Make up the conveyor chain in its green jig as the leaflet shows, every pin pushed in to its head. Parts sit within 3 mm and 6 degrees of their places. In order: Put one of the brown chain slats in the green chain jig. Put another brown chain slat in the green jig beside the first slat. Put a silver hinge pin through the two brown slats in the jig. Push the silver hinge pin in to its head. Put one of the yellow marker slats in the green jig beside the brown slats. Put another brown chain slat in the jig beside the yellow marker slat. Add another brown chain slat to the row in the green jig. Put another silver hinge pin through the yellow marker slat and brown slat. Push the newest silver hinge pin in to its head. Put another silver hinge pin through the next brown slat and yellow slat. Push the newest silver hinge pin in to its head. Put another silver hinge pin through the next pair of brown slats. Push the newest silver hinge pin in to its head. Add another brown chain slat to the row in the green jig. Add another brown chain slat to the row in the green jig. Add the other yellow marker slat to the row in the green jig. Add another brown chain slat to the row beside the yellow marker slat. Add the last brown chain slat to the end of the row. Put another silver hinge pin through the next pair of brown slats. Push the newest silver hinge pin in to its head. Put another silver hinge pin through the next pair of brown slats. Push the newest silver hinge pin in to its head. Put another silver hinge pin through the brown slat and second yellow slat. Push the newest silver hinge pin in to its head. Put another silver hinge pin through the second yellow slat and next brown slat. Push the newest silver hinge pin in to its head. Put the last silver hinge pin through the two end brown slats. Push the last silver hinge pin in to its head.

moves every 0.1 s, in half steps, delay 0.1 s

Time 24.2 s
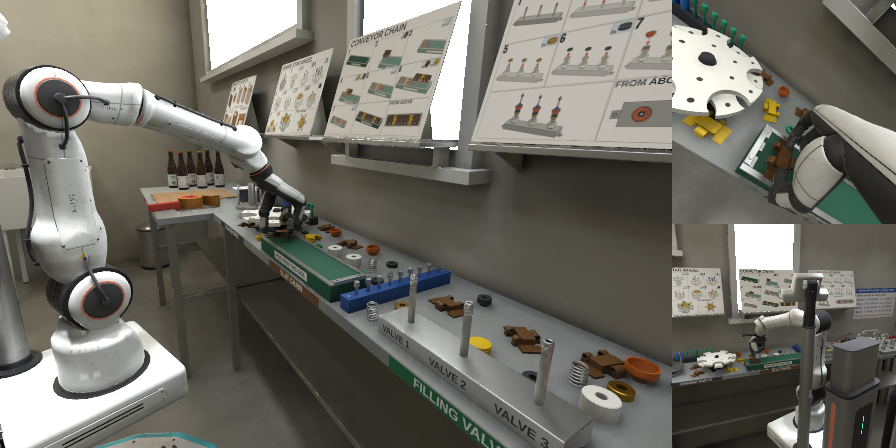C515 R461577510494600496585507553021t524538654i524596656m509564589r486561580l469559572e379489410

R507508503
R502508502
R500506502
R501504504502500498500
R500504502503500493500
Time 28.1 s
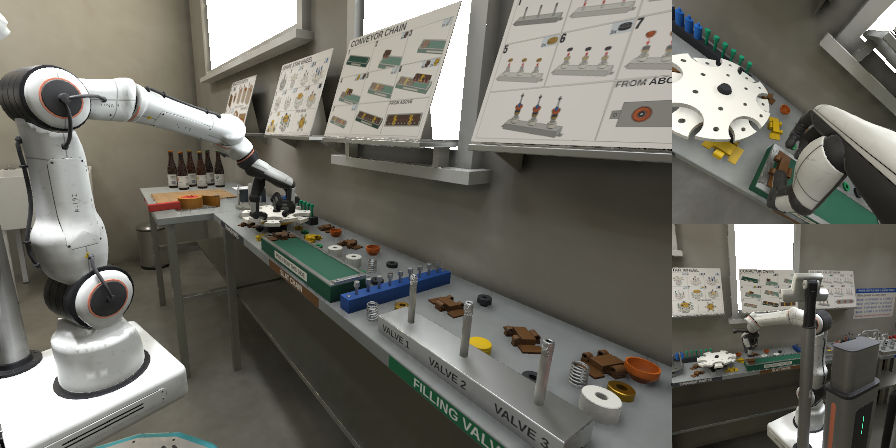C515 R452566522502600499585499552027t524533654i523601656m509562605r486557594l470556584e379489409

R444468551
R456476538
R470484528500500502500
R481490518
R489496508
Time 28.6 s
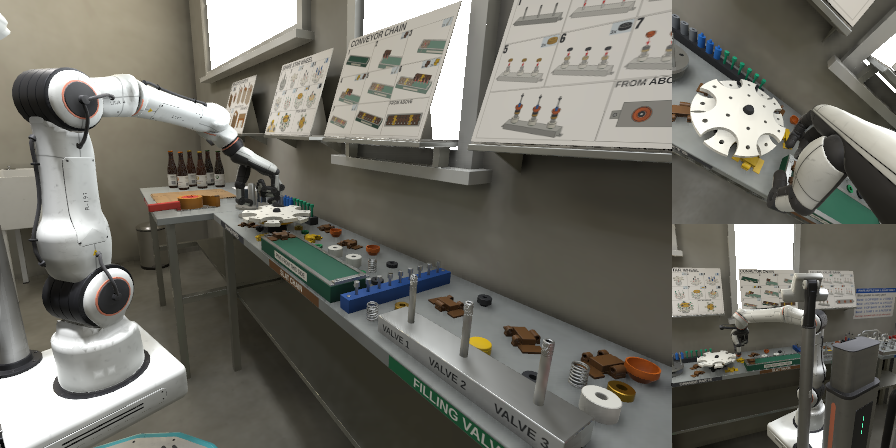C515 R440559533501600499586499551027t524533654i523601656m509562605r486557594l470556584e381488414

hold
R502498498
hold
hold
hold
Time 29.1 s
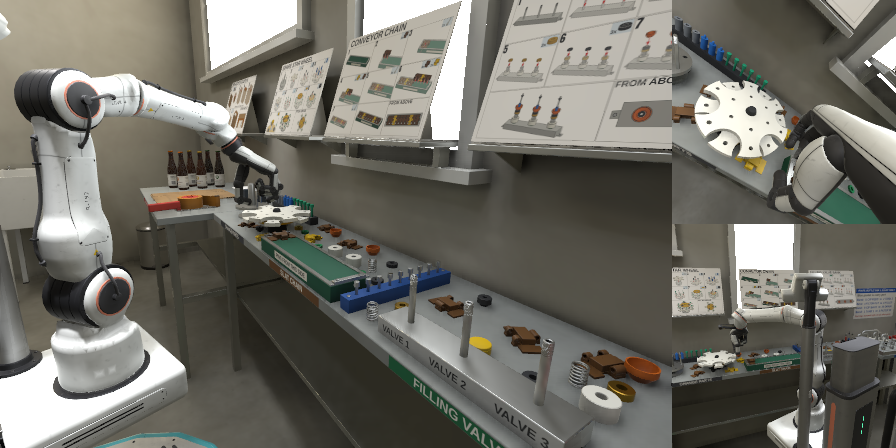C515 R439559534501600499586500551027t524533654i523601656m509562605r486557594l470556584e381488414

Rt505502502i499505503m500500502
Rt536521504i499530510m499499521r500499507l500499502
Rt563549493i504568504m496541564r498513549l499501523
Rt564574472i513587484m496615562r491573576l489530557
Rt532584454i511564477m498644520r490635545l475590552
Rt499569453i511530483m501609480r492626501l473609517
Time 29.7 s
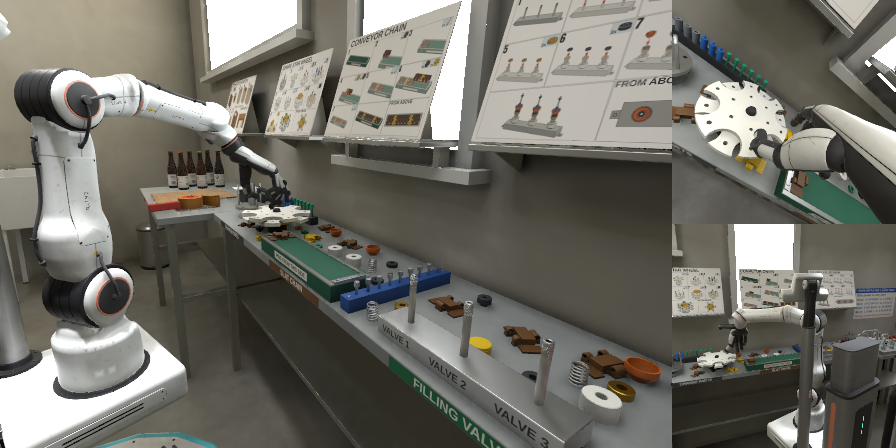C515 R439559534501600499586500551047t595591642i530682655m504636680r482595664l467568629e381489414

Rt484541472i505513488r497571474l481586480
Rt493512491i504505495m501509493r500519486l496530483
Rt494497508i503492507m500472517r501490507l499508492
Rt488484520i503473523m501392521r504430525l504470518
Rt474476525i503464527m501353468r509369491l517410511
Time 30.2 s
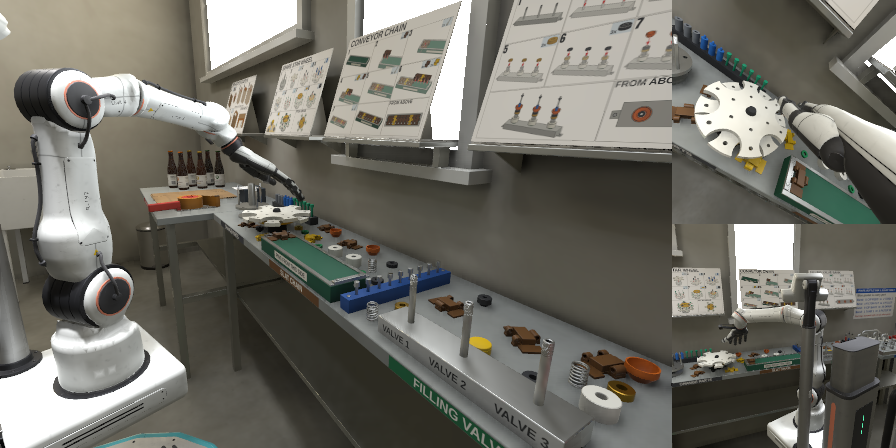C515 R439559534501600499586500551032t585641611i539696645m506693665r476688654l442667627e381488414

Rt468475518i502473518m501386420r509377434l525387466
Rt475483509m501454421r513433413l519422436
Rt485491502i500489505r503487445l511473445
Rt495496502m500501490r498499486l504500476
Rt499497501r499501495l502501491
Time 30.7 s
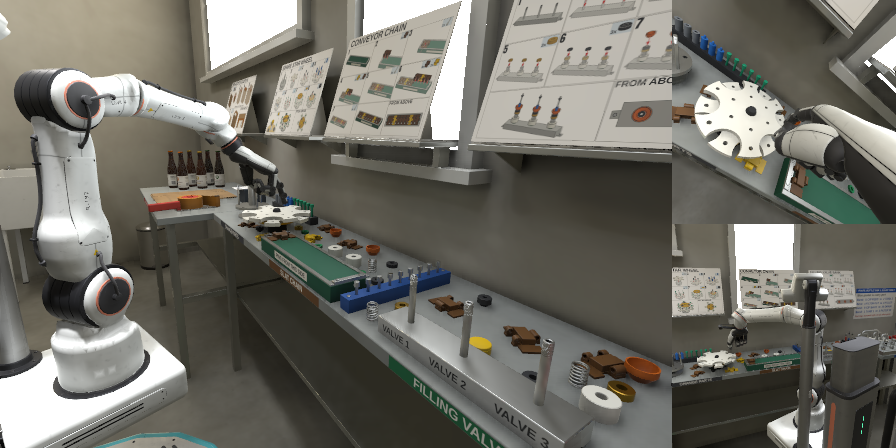C515 R439559534501600499586500551000t548613634i541660670m508557593r486553586l468552584e381488414

R491498506t500498500
R475498519502500500500t500499499r500501497
R450500537504498497500t499500499r500500499
R425502556t499500500
R405506570504498497500
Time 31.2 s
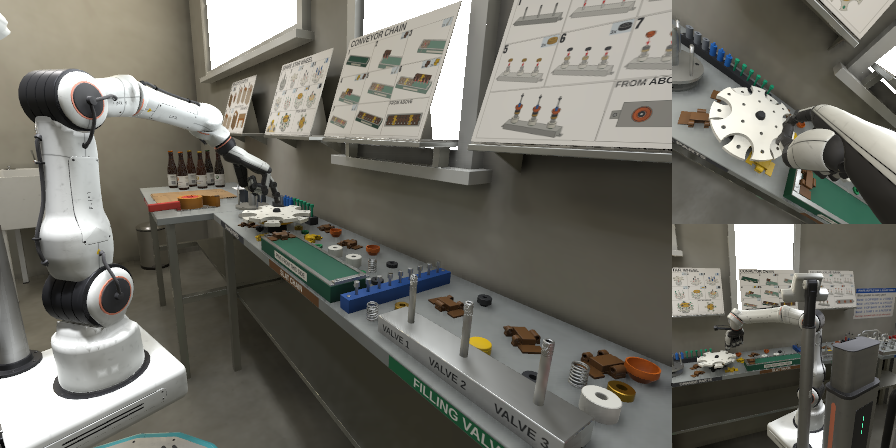C515 R432559540502600501585498552000t547611634i541657672m507557591r486553583l469553577e381489416

R398508579504496497500
R395514584504496497500
R397524585
R407540582502502502500
R422556577501506504500
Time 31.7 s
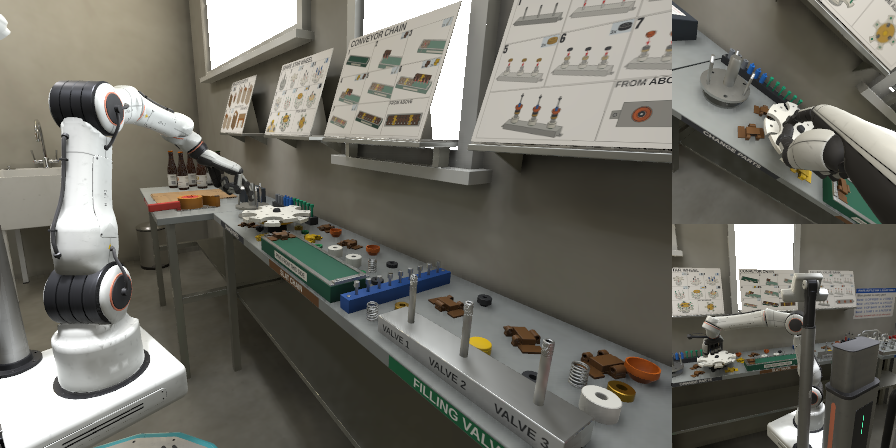C515 R404563563505600503585494553000t546611634i541657672m507557591r486553583l469553577e380491433

R443564565499508506500
R462566551497510509500
R480552534499510506500
R490536522499506504500
R496518511
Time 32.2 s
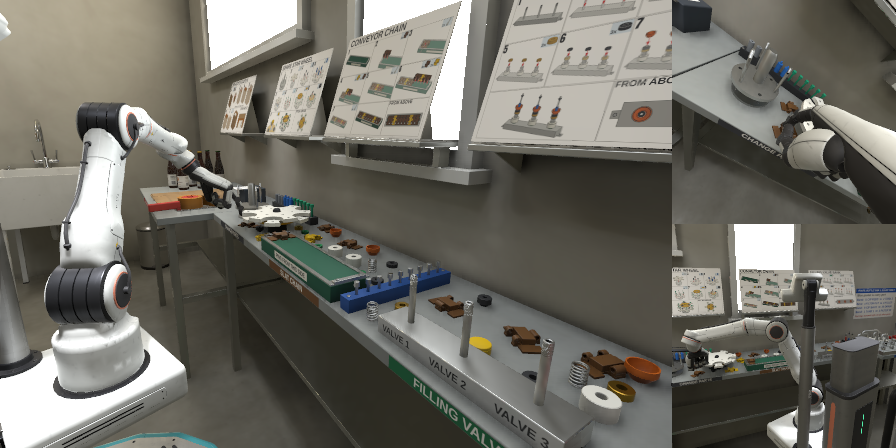C515 R392579577501600500589499546000t546611634i541657672m507557591r486553583l469553577e376499454

R498508502
R500498498502500502500
hold
hold
hold
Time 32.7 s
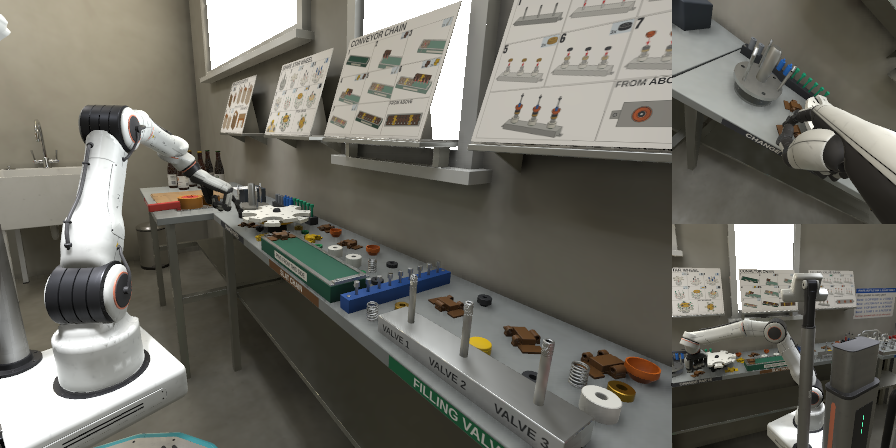C515 R391581578500600500589500545000t546611634i541657672m507557591r486553583l469553577e375500456

hold
R502496498
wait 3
R503514495
R505528495
R504528497
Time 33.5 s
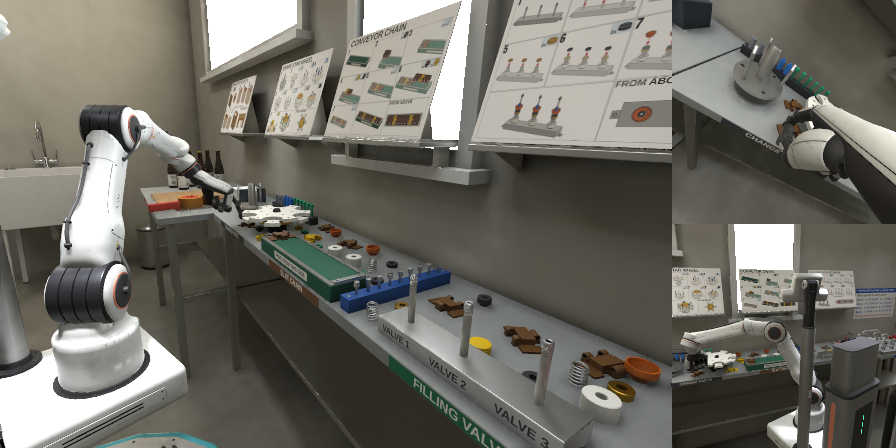C515 R392583578500600500589500545000t546611634i541657672m507557591r486553583l469553577e376500456

R502518498
hold
R500502498
hold
R500500498i499499501
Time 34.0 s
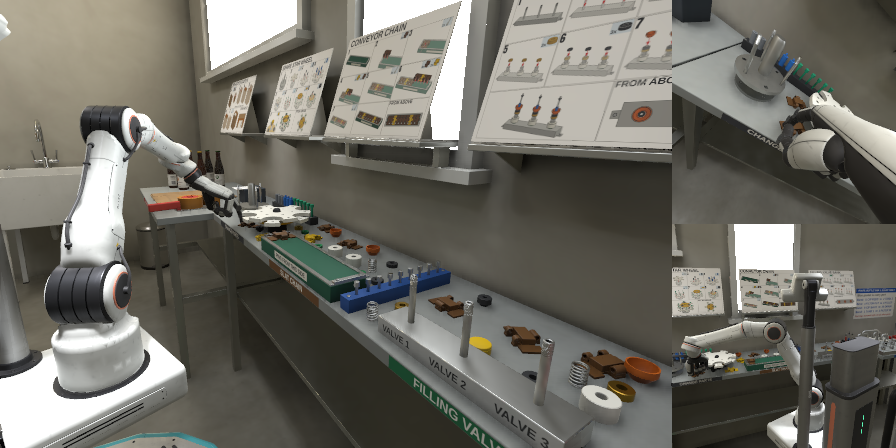C515 R392587578500600500589500545000t546611634i541657672m507557591r486553583l469553577e376501457

hold
hold
R498500500
R494502503
R487502508
R482502513i501498501
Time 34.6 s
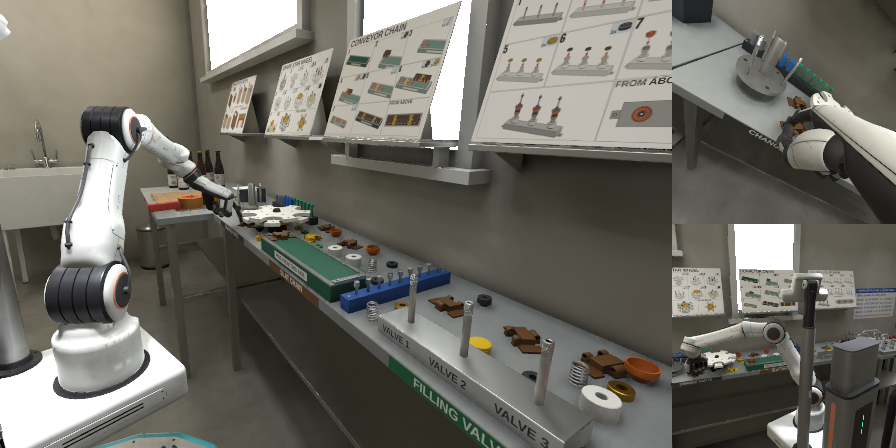C515 R391587579500600501589499545000t546611634i540657672m507557591r486553583l469553577e375501457

R479502518
R477502520i501497501
R477502520
R475500521
R475500521i501497500
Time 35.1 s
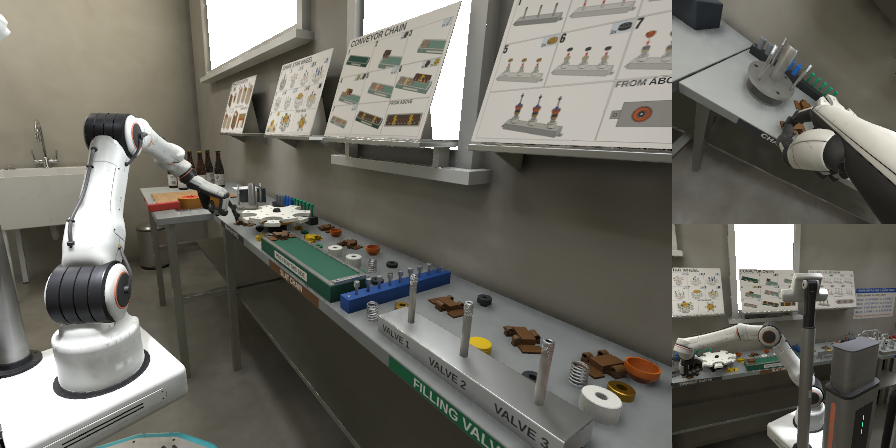C515 R385587584501600501589499545000t546611634i540657672m507557591r486553583l469553577e373504462

R475500521
R477502520
R477500520i501498501
R479500518i501497502
R482500513
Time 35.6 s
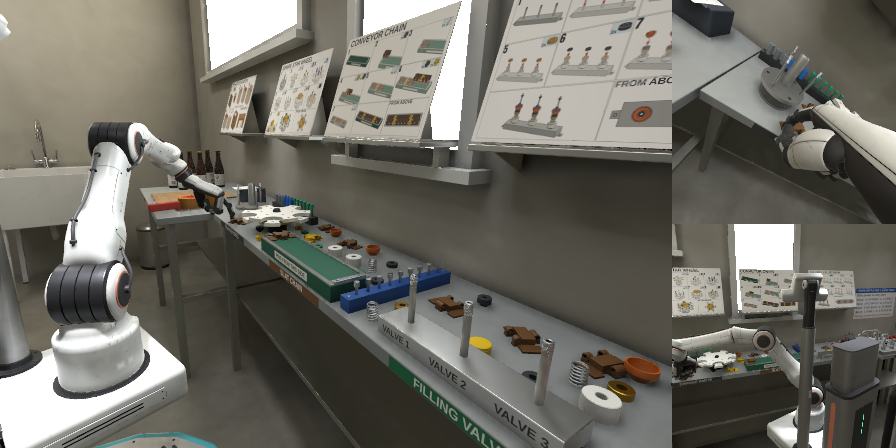C515 R379587590501600501589499545000t546611634i541655672m507557591r486553583l469553577e370509468

R489502508i500498501
R496502503
hold
Ri500499500
hold
R500498498i500499500
R502482498i501499501
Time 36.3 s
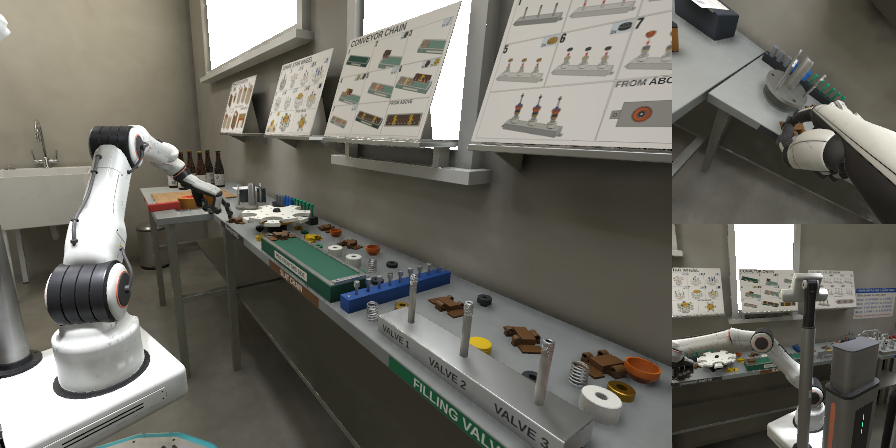C515 R377587592501600501589499545000t546611634i541655672m507557591r486553583l469553577e369511470

R502464498498498502500i501500501
R504452499498486500500i500501500
R508452501495472497500
R513454502493454495500
R513458504493442495500
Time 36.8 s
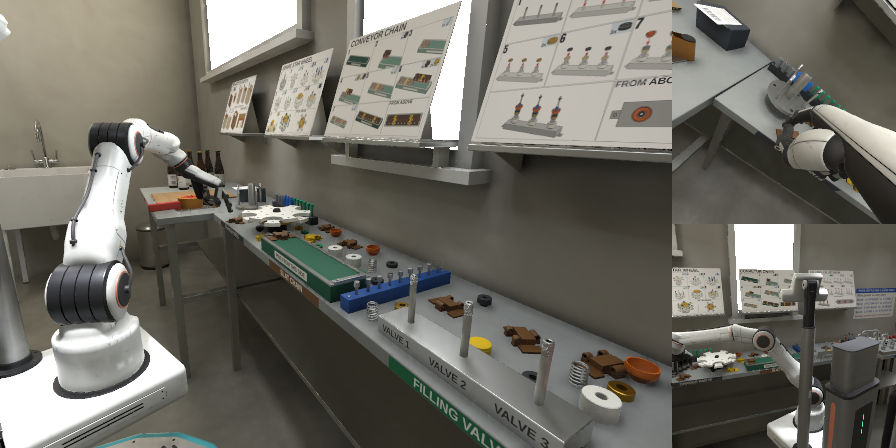C515 R378578592502600498581500558000t546611634i541655673m507557591r486553583l469553577e370509468

R515466503495434493500
R515476505495432493500
R515482503496432491500
R515486503498430490500
R514490501501434492500
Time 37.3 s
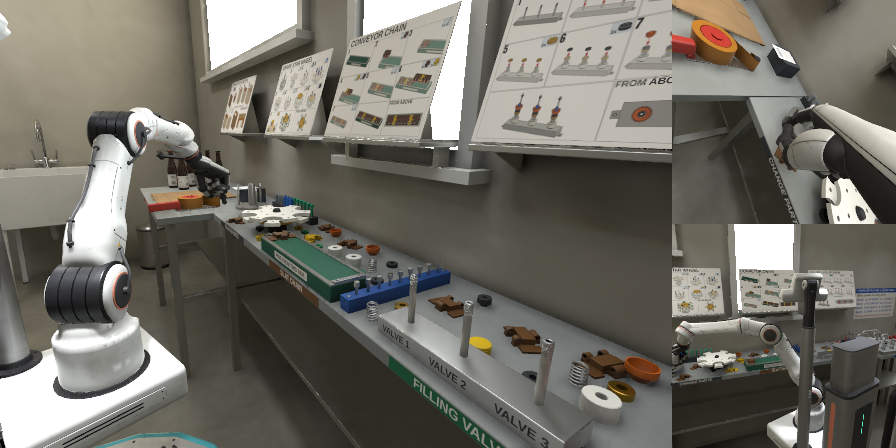C515 R382571594514599495532501595000t546611634i541656673m507557591r486553583l469553577e376503461

R514492500501438492500
R514494500503442491500
R512496500503444493500
R512498500503446495500
R512498500503448495500
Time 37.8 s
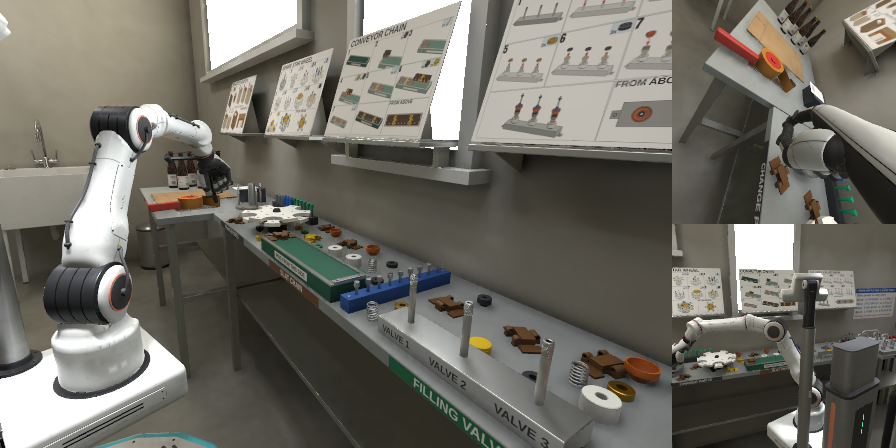C515 R386569595523597505476501597000t546611634i541656673m507557591r486553583l469553577e381501457

R514498498505450495500
R512498498505452495500
R512500498503456495500
R510500498504460497500
R508500499504470499500
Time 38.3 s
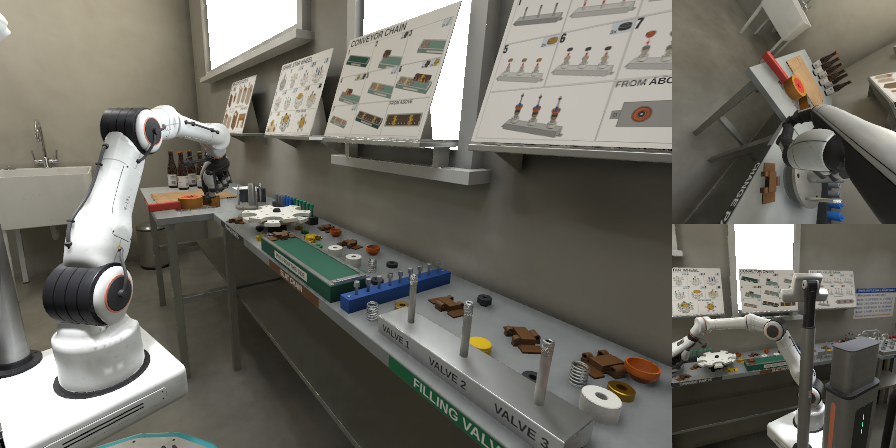C515 R390569596524595519436500577000t546611634i541656673m507557591r486553583l469553577e386501458

R506498499502480500500
hold
hold
R501498496500500500500
hold
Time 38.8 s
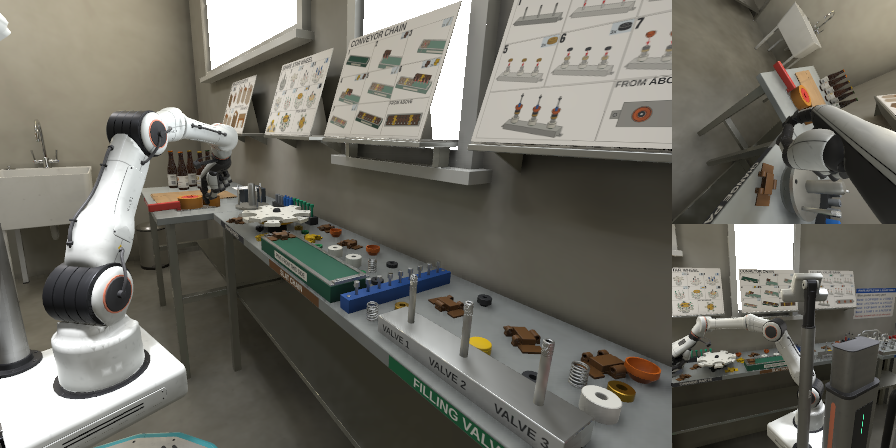C515 R391569597522595523427500569000t546611634i541656673m507557591r486553583l469553577e388503460

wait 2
Rt499489514i496499501m500500501
Rt495456536i490497502m501501505r500501502l500500501
Rt487418544i488494503m501501508r500501505l501500502
Rt482400530i486494503m501503511r500503509
Rt481420509i490496502m501504510l501501505
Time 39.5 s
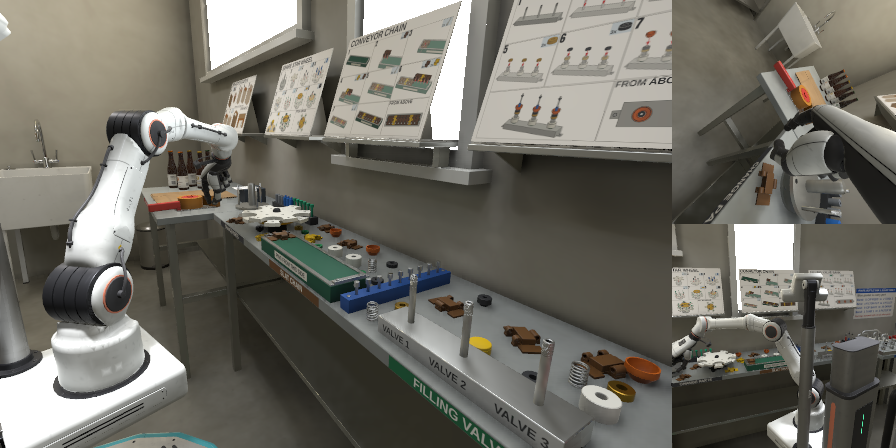C515 R391569597522595523427500568013t542571669i532653674m508558596r486554585l469553578e388503460

R500496498t487450495
Rt493477494m500502503r500501502
Rt497490497
Rl501501501
Rt499507501i499489502r500500501l501501502
